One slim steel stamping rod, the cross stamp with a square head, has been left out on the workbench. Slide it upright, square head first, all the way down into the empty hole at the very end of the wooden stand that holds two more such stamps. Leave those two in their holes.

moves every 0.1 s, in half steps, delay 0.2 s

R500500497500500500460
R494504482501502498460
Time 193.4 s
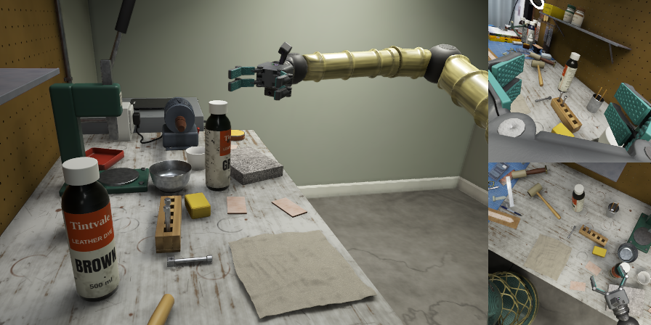C522 R506535457450508414413496550112e653526532

R487510457504506495460
R480518433506514490460
R478524424510522482462
R478528424513528479500
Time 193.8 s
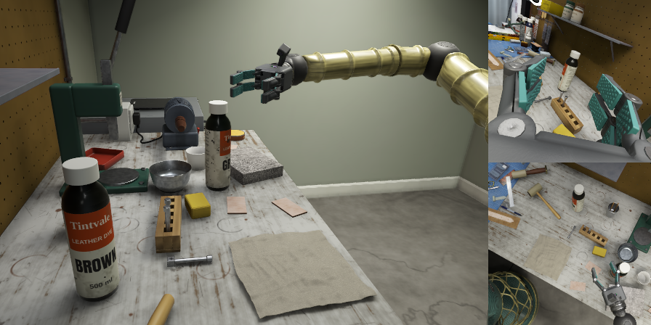C522 R503536451448510415415498552062e651524531

R480530425514528480500
R480536425514528480500
R477538425514530480500
R478540427513530479500
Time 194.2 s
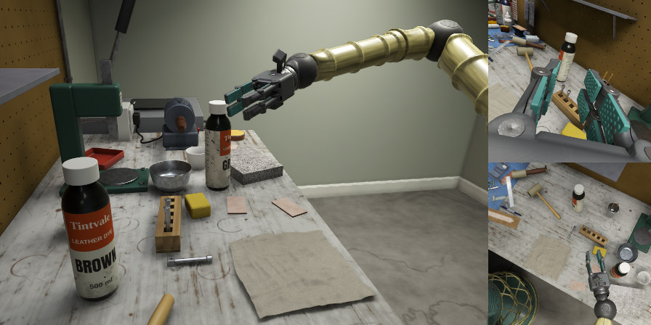C522 R498544433434528431429504570035e644503523

R480544425513528479500
R478544427513528479500
R479546429514528480500
R482548432514528480500e418400386
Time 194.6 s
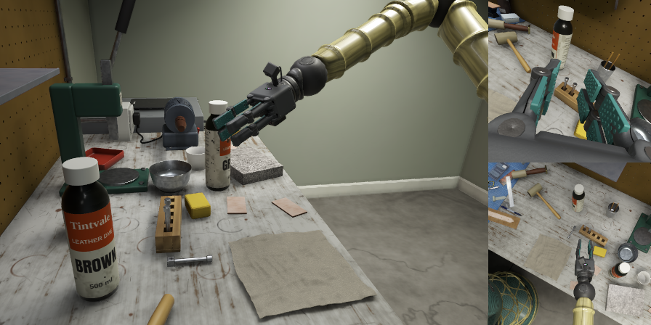C522 R494552419427542446444507582035e633485512

R483550436513528479500e418420386
R483552443514528478500e419428379
R484552447515528479500e421438377
R486556446514526480500e418454380
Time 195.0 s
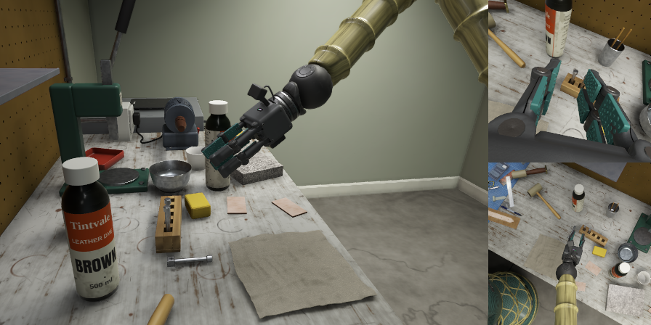C522 R490563406425557467463506593035e615464488

R487564447510526482500e417470382
R488568458508518488500e420496419
R491566471e430528477
R496546486e453534510
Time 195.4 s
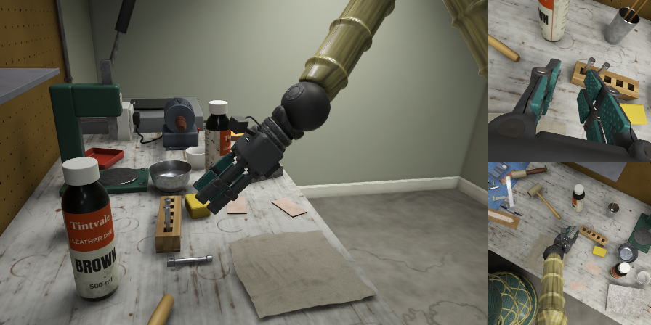C522 R487576394430570487482501598035e597455463

R500522497e480518512
Re498504506
hold
hold
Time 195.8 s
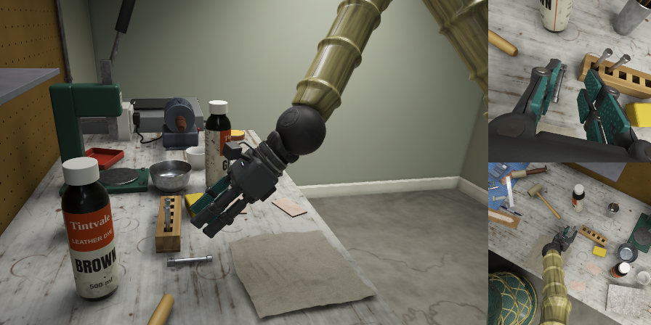C522 R486584392430570488483500599035e587459460

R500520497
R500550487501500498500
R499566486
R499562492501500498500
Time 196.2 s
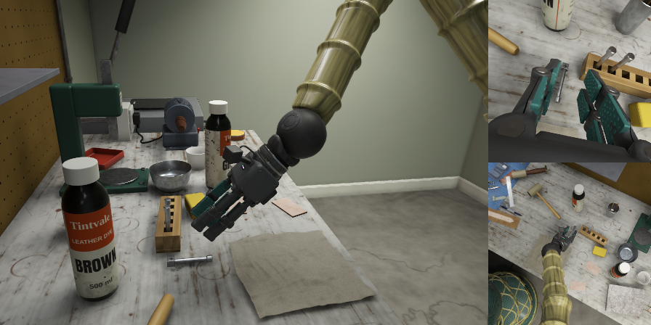C522 R486587391430571488483500599035e585461461

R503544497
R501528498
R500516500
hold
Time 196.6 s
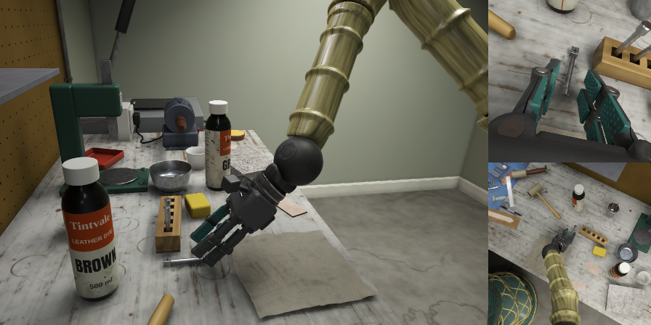C522 R486599389431571489483499599035e575470464

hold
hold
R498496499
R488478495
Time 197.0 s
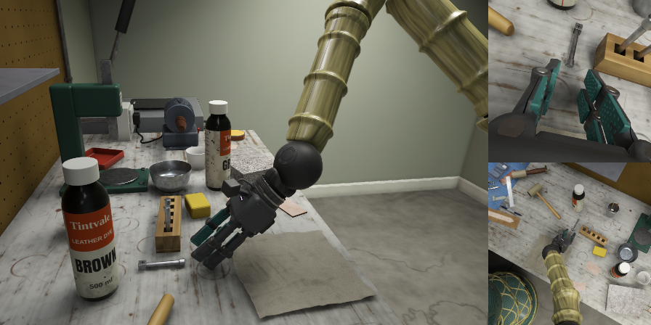C522 R486600389431571489483499599035e574472465

R474460491
R454472487
R443496483e474498462
R454520490e467514477
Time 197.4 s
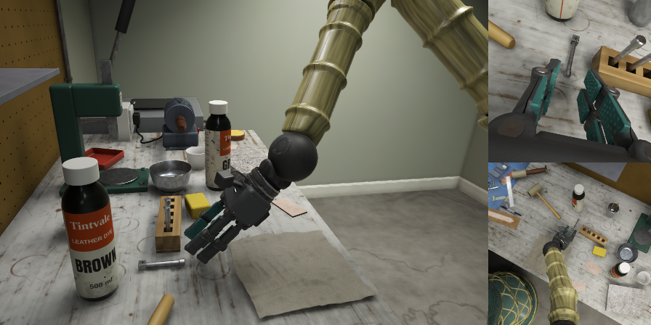C522 R480595388431571489483499599035e575468460

R475526495e473524495
R491520498e481522507
R497514500e486516507
R498508499
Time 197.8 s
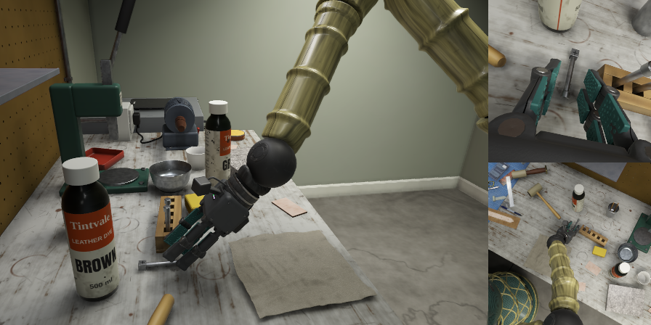C522 R474599386431572489483499599035e569472457

hold
hold
hold
R500500500500500500464
hold
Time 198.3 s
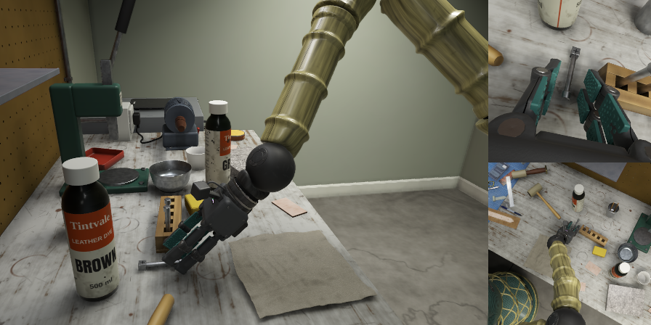C522 R473600386431571489483499599035e568473458

hold
hold
hold
hold
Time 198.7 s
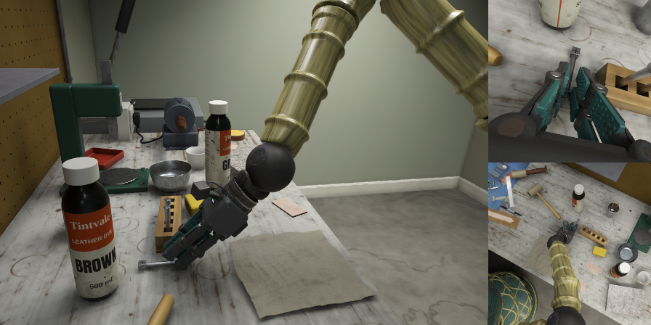C522 R473601386431571489483499599012e568473458

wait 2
R500468500
R500434503503496500500
R499408507514486502500e570410436
R497404510527474505500e579398404
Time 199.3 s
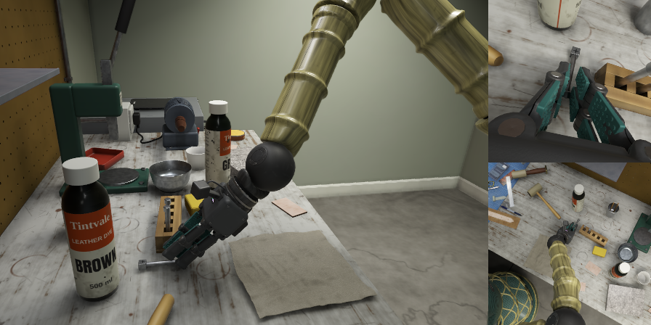C522 R473596386431571489483499599012e572467455

R497418510537462505500e573408389
R498436512543458508500e561428392
R497450516545456509500
R497456516546456508500
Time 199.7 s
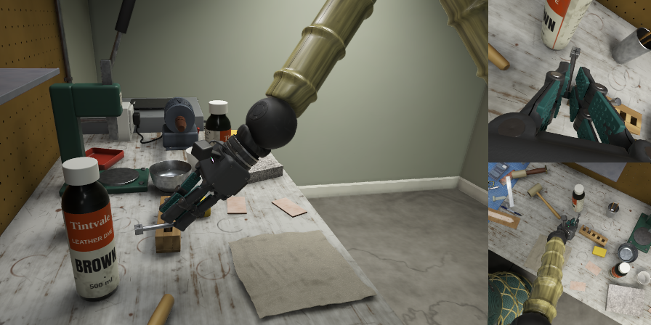C522 R473578389431572488462478590012e587448434

R497462519546456508500
R497466521546456508500
R498470524544456506500
R498474527544456506500
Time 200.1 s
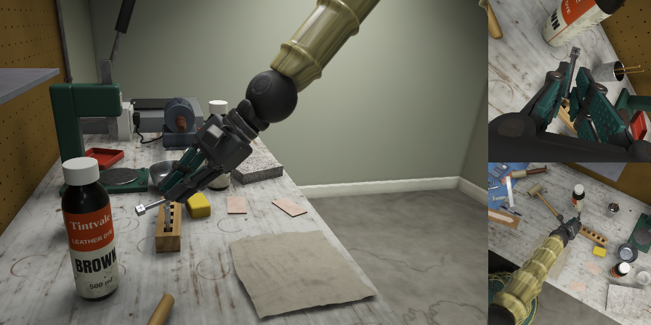C522 R472570392431571489440452564012e594443423

R498476530546454508500
R497482531546454508500
R497486534543456508500
R497488534543456508500
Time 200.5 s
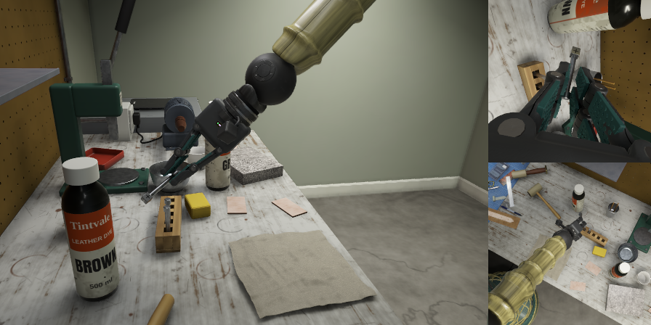C522 R472563399431571490428432515012e599440420

R497490537546456508500
R497494537546456508500
R497498537544456506500
R498502540544454506500
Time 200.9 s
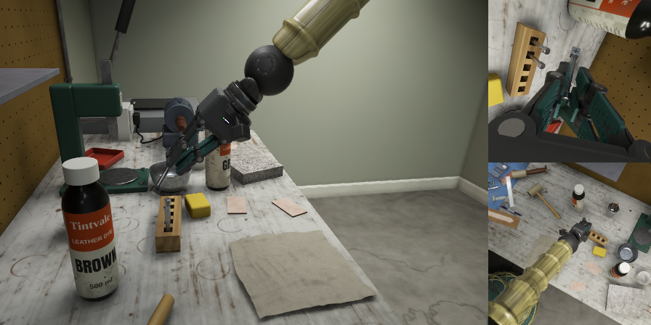C522 R471561407430571491435432467012e601440425

R496504541543454508500
R495506540545456509500
R496510539546456508500
R496512536546456508500
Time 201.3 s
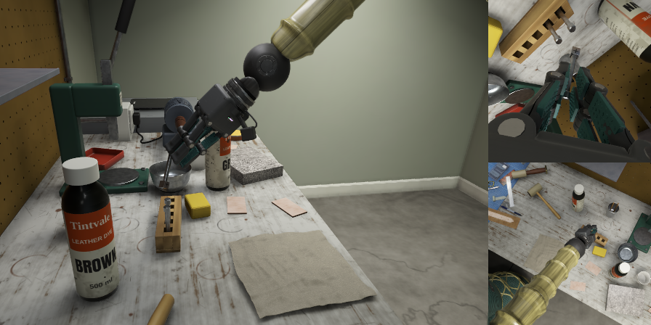C522 R470561414430571490453444431012e601441431

R495514537544456506500
R493516539544456506500
R493524539546454508500
R492534538542458507500
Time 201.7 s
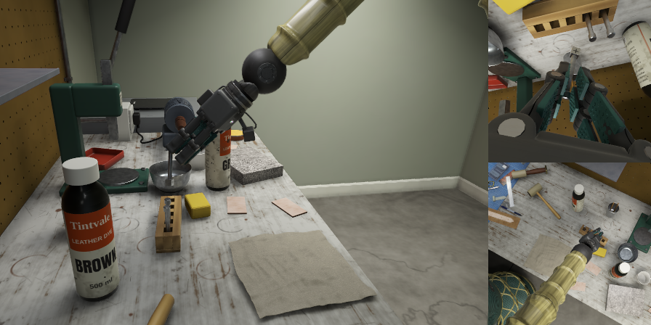C522 R469564424430571490488475404012e600444440

R493550530527472505500
R495558522513488503500
R498538509
R500512500
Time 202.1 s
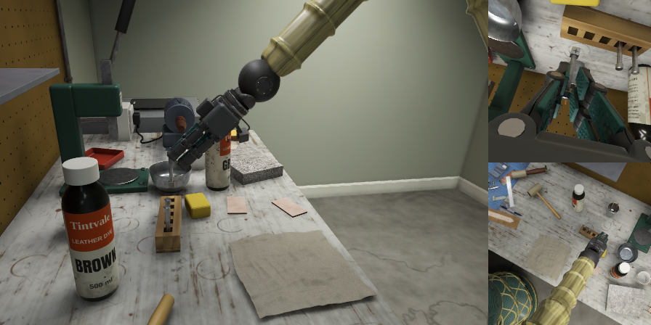C522 R468571431430571490513499401012e595447445

hold
hold
R496506502
R495510503498498499500
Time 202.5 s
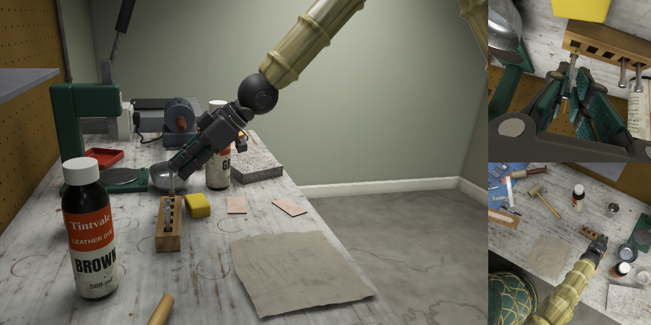C522 R468576432429570490514501401012e592449444

R496510502
R499510502
R501510498
R501514498
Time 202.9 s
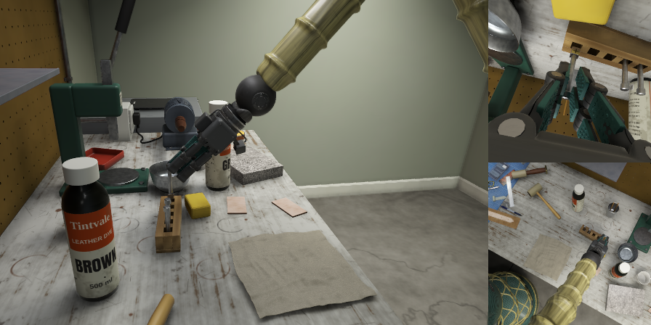C522 R467578432430571489515500401012e591450447

R500518500
R500522500
R501524498
R501524498
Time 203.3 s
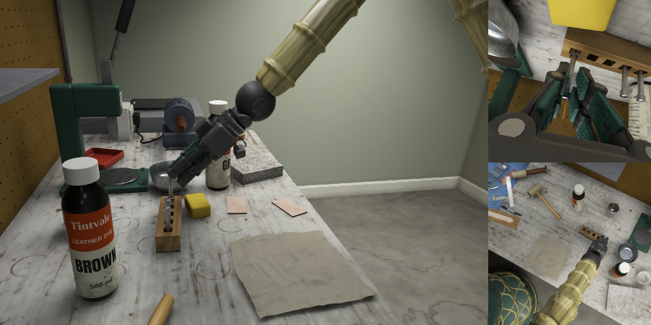C522 R467581432430571489515500401012e589452446

R500522500
R498516499
hold
R501502498
